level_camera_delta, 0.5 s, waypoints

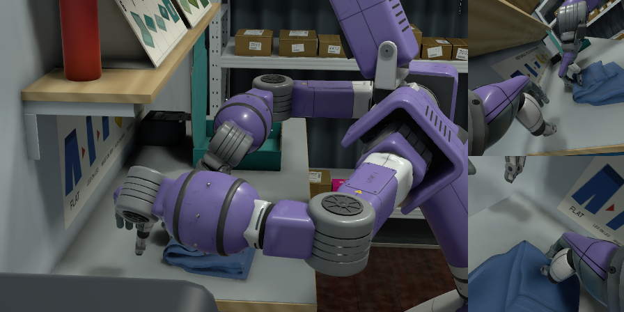R -94 634 1316, 8 100 -1, -98 8 17, 1, tips 17 45 120, 19 62 126, 4 60 125, -13 56 122. L -167 547 1149, -14 93 34, 21 36 -91, 45, tips 15 -17 125, 21 -77 126, 4 -77 126, -13 -77 122. Base. Camera 655, 0 33 94, 100 -1 0

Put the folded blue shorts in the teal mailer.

R512460498499500499499t504531481i501471487m500486494r500498499 L500500500500500500501t500500500i500500500m500501500r500500500 B500500500
